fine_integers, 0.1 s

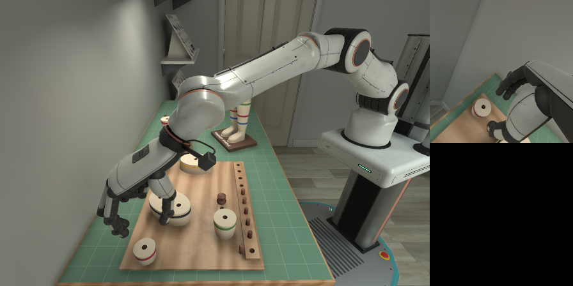R 922 98 97, 3 0 -100, 99 -13 3, 63, tips 22 24 176, 34 108 178, 9 109 178, -14 57 94, -30 56 85. Base. Camera 910 464 492, -34 -80 -50, -92 39 1
92226,9755,9738,23433,20623,426,6291,2151,2439,17626,3373,10816,17772,923,10906,17787,-1423,5722,9366,-3032,5573,8468,0,0,0

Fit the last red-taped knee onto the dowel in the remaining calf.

93124,12240,8566,23406,20719,520,6285,2157,2518,17626,3375,10801,17771,919,10918,17784,-1428,5721,9382,-2990,5578,8471,0,13,1
